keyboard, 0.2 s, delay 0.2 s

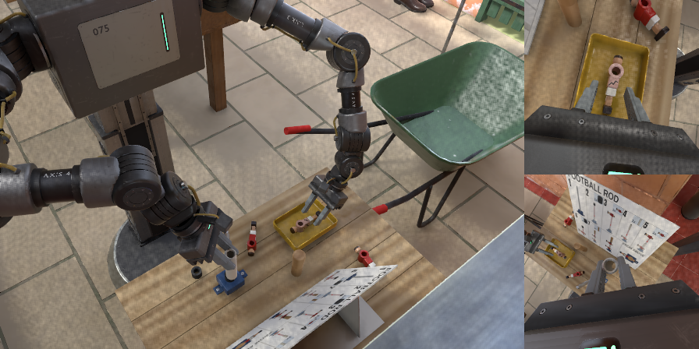R -49 792 436, 52 85 -8, -15 0 -99, 22. L 175 1123 767, -45 83 -33, -59 0 81, 47. Base. Camera 1169, 2 77 64, 100 -2 0

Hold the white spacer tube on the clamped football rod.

R> x22 L> d13 r9 s11 k1 q8 j1 z5
